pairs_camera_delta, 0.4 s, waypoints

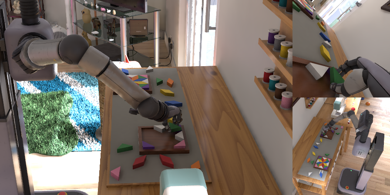R 94 102 1590, 21 76 62, 61 -60 52, 25, tips 13 20 105, 20 58 105, 5 57 105, -8 35 52. Base. Camera 839, -1 -90 -44

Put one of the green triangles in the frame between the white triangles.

position x=+0 y=+8 z=+4 rotation rx=+0.0 ry=-0.2 rz=-0.1 grip=-14 thumb thumb_x=+0 thumb_y=+5 thumb_z=-1 index index_x=+0 index_y=-1 index_z=+0 middle middle_x=+0 middle_y=-3 middle_z=-1 ring ring_x=+0 ring_y=+0 ring_z=+0 | base forward=+0 left=+0 turn_left=+0.0
